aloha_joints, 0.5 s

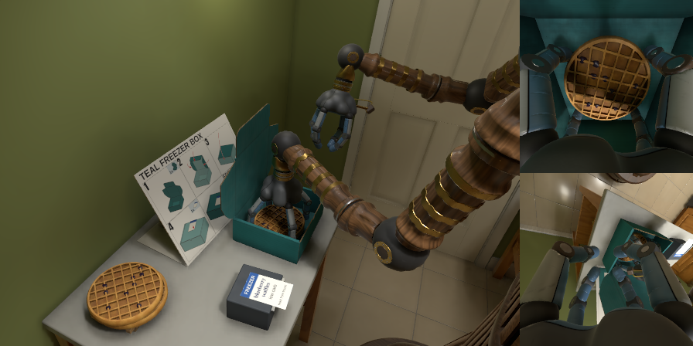R joints 56 39 -80 101 59 -96 -46, 617 -159 1024, -6 35 -93, 14 93 34, 43, tips 0 -31 179, 32 0 179, 0 31 179, -32 0 179. L joints -17 11 0 85 0 -96 79, 603 78 843, 0 0 -100, -47 -88 0, 166, tips 0 95 181, 90 2 180, 0 -91 180, -89 2 180. Torso joints 578. Base. Camera 77 799 1671, 53 -62 -59, -74 -67 4
[-0.305, 0.197, 0.003, 1.480, -0.002, -1.675, 1.379, 0.85, 0.000, 0.095, 0.181, 0.090, 0.002, 0.180, 0.000, -0.091, 0.180, -0.089, 0.002, 0.180, 0.984, 0.688, -1.400, 1.770, 1.036, -1.670, -0.799, 0.22, 0.000, -0.031, 0.179, 0.032, 0.000, 0.179, 0.000, 0.031, 0.179, -0.032, 0.000, 0.179, 0.578, 0.000, 0.000, 0.000]

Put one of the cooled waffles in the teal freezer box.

[-0.304, 0.206, 0.004, 1.667, -0.002, -1.870, 1.377, 0.92, 0.000, 0.104, 0.179, 0.101, 0.001, 0.179, 0.000, -0.102, 0.179, -0.101, 0.001, 0.179, 0.984, 0.688, -1.400, 1.770, 1.036, -1.670, -0.799, 0.22, 0.000, -0.032, 0.179, 0.032, 0.000, 0.179, 0.000, 0.031, 0.179, -0.032, 0.000, 0.179, 0.578, 0.000, 0.000, 0.000]
